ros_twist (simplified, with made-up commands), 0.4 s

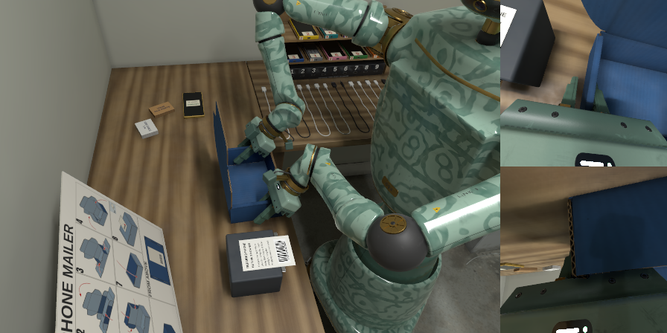R 459 -296 27, 68 -13 -73, 14 99 -4, 21. L 482 -74 27, 60 -8 -79, -17 -98 -3, 22. Base. Camera 717 423 766, -27 -65 -71, -93 36 3

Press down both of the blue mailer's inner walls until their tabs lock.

right_twist: {linear: {x: 0.000, y: 0.000, z: 0.000}, angular: {x: 0.00, y: 0.00, z: 0.00}}
right_gripper: {position: 0.020}
left_twist: {linear: {x: -0.001, y: 0.002, z: 0.000}, angular: {x: 0.00, y: 0.00, z: 0.00}}
left_gripper: {position: 0.020}
cmd_vel: {linear: {x: 0.000, y: 0.000}, angular: {z: 0.000}}
